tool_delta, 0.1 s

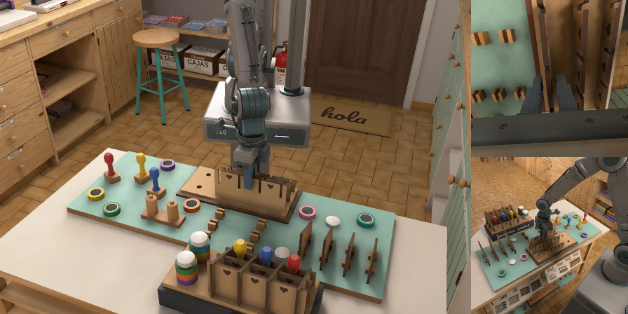R 38 688 929, 0 100 0, 37 0 93, 18. Base. Camera 1592, 0 55 83, 100 0 0

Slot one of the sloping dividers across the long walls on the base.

R500500493500500500500 B500500500
